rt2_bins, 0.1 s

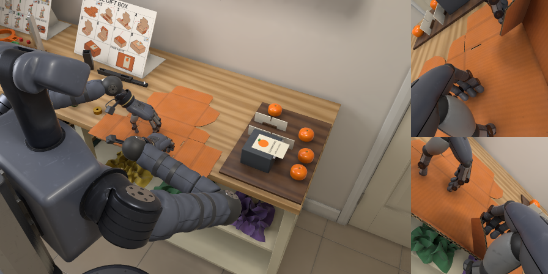R 414 75 857, 18 4 -98, 94 30 18, 55, tips 15 14 124, 21 89 125, 4 79 126, -12 78 122, -27 82 109. L 496 228 818, 1 0 -100, -54 84 0, 53, tips 15 -13 125, 21 -80 126, 4 -81 125, -12 -81 122, -28 -83 109. Base. Camera -170 -604 1815, 56 45 -70, 64 -77 2

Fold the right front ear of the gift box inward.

0 128 129 128 128 128 128 126 128 129 128 128 128 128 128 126 128 128 126 128 128 127 128 128 128 128 128 128 128 105 128 128 128 127 127 128 128 128 128 128 128 128 128 128 128 128 128 128
